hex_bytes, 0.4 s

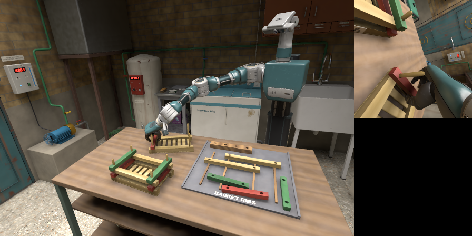R -164 519 967, 0 90 43, -100 0 1, 19, tips 15 23 124, 15 71 126, 6 43 74, -10 40 66, -21 39 59. Base. Camera 1427, -2 38 93, 100 6 0

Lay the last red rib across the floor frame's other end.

7F25A158F7657466DBE8480181F8017FC7D97FB800800800800800800800800800800800800
